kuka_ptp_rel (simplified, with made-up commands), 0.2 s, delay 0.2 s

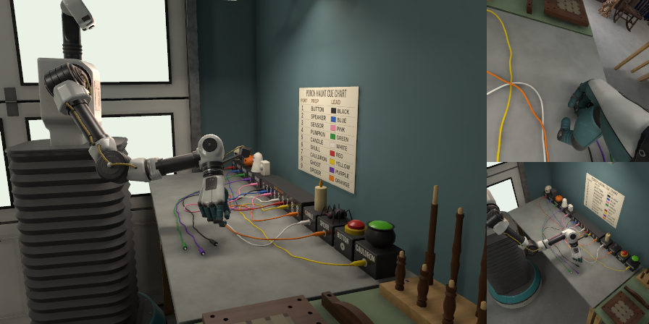R joints 28 22 75 -10 -96 104, 496 -487 50, 24 7 -97, -32 -93 -15, 11, tips 17 29 106, 18 65 108, 6 43 74, -10 40 66, -21 39 59. Torso joints 327. Base. Camera 385 -1478 419, 16 97 -19, 99 -17 -2

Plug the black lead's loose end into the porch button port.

PTP_REL {A1 -0.09, A2 -0.01, A3 0.22, A4 -0.02, A5 -0.12, A6 0.02}
GRIP(11.4)
SET_base({forward -2.5, left 3.9, turn_left -0.18})
